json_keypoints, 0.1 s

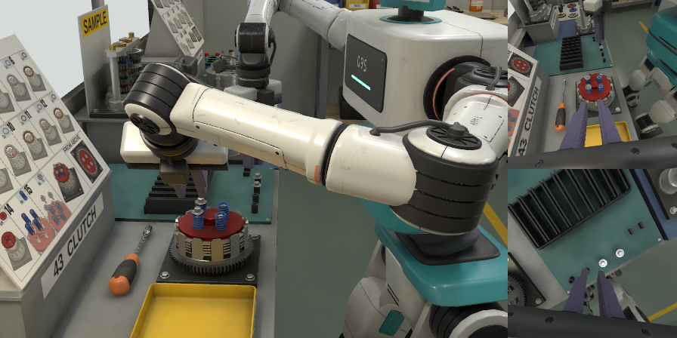R 302 -214 90, 0 1 -100, -79 -62 0, 20. L 451 157 196, -15 -69 -71, -98 20 0, 20. Base. Camera 484 970 549, -14 -92 -37, -99 15 0
{"right": {"points": [302.1, -215.0, 210.1, 317.5, -201.7, 90.2, 286.4, -226.2, 90.0]}, "left": {"points": [468.6, 240.3, 281.5, 431.6, 161.4, 196.5, 470.7, 153.3, 196.4]}, "base": [0.0, 0.0, 0.000]}

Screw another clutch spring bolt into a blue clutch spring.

{"right": {"points": [293.7, -232.6, 196.1, 302.1, -214.3, 76.2, 285.8, -250.4, 76.0]}, "left": {"points": [468.6, 240.3, 281.1, 431.7, 161.5, 196.1, 470.7, 153.4, 196.0]}}
